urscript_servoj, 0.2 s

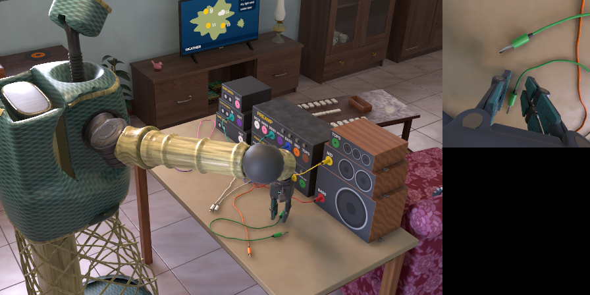R joints 118 64 35 114 89 59 -169, 616 -420 43, -1 0 -100, -55 83 0, 30. Torso joints 649. Base. Camera -526 -1670 1350, 49 70 -52, 83 -56 1
servoj([2.0558, 1.1221, 0.6157, 1.9982, 1.5537, 1.0303, -2.9473])
rq_move(186)
set_torso([0.649])
set_base([0.000, 0.000, 0.0000])

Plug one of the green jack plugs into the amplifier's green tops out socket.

servoj([2.0413, 1.1162, 0.6127, 1.9959, 1.5453, 1.0153, -2.9403])
rq_move(193)
